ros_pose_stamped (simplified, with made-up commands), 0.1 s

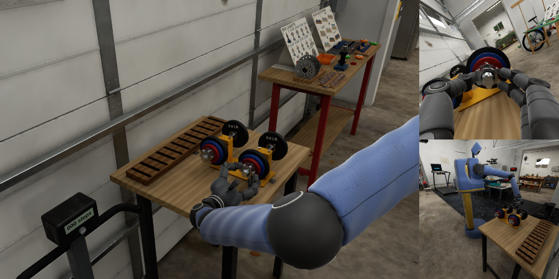R 272 -763 101, -94 -34 -1, -27 77 -57, 41, tips 0 -34 176, 15 30 177, -15 29 177. Base. Camera 985 -23 831, -52 -69 -50, -80 60 1
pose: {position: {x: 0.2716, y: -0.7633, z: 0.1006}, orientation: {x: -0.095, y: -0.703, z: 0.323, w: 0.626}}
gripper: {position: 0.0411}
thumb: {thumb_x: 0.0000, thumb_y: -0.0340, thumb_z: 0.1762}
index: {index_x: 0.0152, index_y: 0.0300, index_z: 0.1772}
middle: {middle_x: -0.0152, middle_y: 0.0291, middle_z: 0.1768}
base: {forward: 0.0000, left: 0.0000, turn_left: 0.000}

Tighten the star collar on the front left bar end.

pose: {position: {x: 0.2778, y: -0.7599, z: 0.1013}, orientation: {x: -0.097, y: -0.702, z: 0.325, w: 0.626}}
gripper: {position: 0.0444}
thumb: {thumb_x: 0.0000, thumb_y: -0.0359, thumb_z: 0.1762}
index: {index_x: 0.0152, index_y: 0.0325, index_z: 0.1772}
middle: {middle_x: -0.0152, middle_y: 0.0316, middle_z: 0.1768}
base: {forward: 0.0000, left: 0.0001, turn_left: 0.000}
